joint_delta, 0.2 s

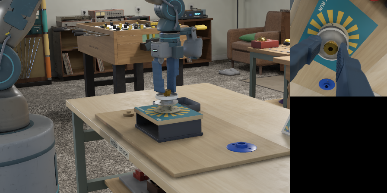R joints 1 25 107 0 49 70, 546 -7 150, -1 1 -100, 95 32 -1, 35. Torso joints 145. Camera -70 -1352 460, 36 91 -22, 93 -37 -4

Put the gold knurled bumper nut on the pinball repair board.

R507500500494498807500
